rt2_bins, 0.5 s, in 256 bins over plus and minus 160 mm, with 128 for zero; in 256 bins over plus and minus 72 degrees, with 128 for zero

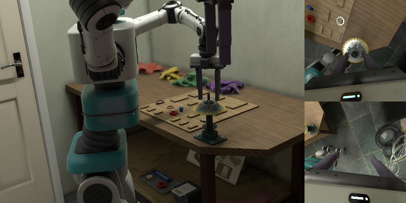R 333 -426 460, 0 0 -100, 0 -100 0, 128. L 410 92 180, -1 0 -100, 88 -48 -1, 56. Base. Camera 136 -1299 650, 4 95 -32, 99 -6 -8

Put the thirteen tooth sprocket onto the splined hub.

0 128 128 128 128 128 128 0 128 128 119 128 128 128 162 128 128 128
